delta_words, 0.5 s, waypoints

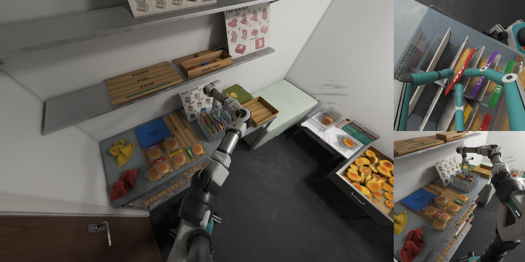R 187 892 703, 16 93 -32, -91 2 -41, 23, tips 0 -18 199, 16 9 200, -16 9 200. Base. Head -68 56. Camera 1054, 0 84 55, 100 0 0

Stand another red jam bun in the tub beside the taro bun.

R right 4 down 23 near 8 tipaway 0 close 1t500501500i499499500m501500500 B500500500 E501500
